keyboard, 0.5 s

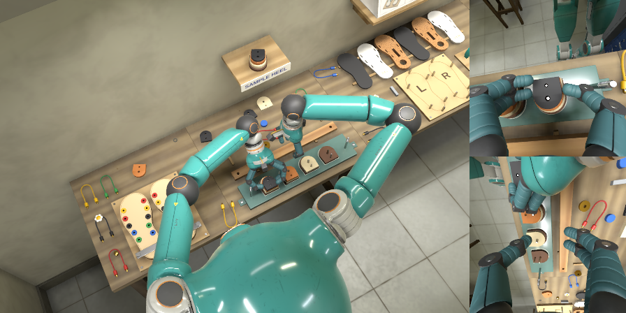R 107 1333 734, 1 100 1, -46 0 89, 50, tips 0 -34 145, 12 33 147, -12 33 146. L 40 1425 638, 30 81 -50, -94 16 -30, 42, tips 0 30 129, 12 -28 130, -12 -30 130. Base. Camera 1475, -5 88 47, 100 6 0

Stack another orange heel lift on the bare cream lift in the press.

L> r25 z4 thumb 0 1 0 index 0 -1 1
